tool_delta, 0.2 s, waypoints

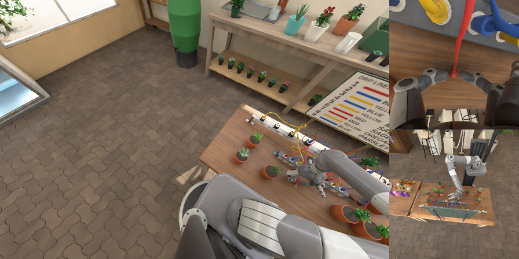R 623 841 104, 2 97 -22, 90 -12 -43, 24, tips 0 -25 158, 30 125 157, 0 23 160, -30 123 159. Base. Head 35 61. Camera 857, 0 87 49, 100 0 0

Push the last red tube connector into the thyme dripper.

R500500500500500500493t500505500m500496500r500502498 B500500500
